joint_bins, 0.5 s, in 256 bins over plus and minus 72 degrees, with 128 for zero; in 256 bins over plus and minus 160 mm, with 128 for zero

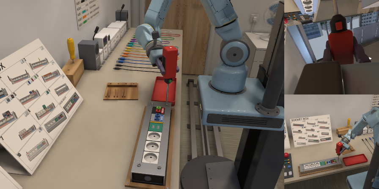R joints 9 27 29 131 45 72 11, 347 253 1047, -38 83 -40, -91 -42 0, 41. Torso joints 535. Base. Camera 332 1052 1405, 10 -86 -50, -99 -12 1

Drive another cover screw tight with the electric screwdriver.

127 130 127 128 129 126 126 113 128 128 128 128
